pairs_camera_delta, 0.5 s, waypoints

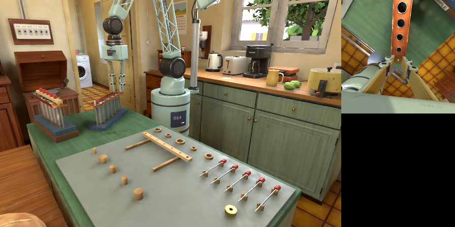R -312 -156 1209, -1 94 35, -96 -10 24, 28. Base. Camera 426, 0 -94 -34

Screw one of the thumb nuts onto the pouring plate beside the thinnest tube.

position x=-1 y=+0 z=-2 rotation rx=-0.8 ry=+44.9 rz=+16.1 grip=-9 | base forward=+0 left=+0 turn_left=+0.0
